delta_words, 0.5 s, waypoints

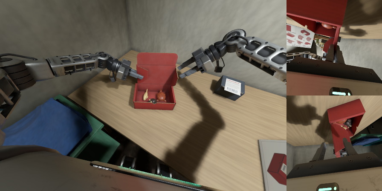R 193 305 392, -70 71 6, -9 0 -100, 55. L -13 347 407, 91 42 -8, 9 0 100, 6. Base. Head 10 52. Camera 476, 0 79 62, 100 0 0

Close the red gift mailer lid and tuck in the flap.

R left 10 up 56 away 36 tipaway 2 cw 2 tipright 19 L near 1 tipaway 0 close 6 B500500500 E503500
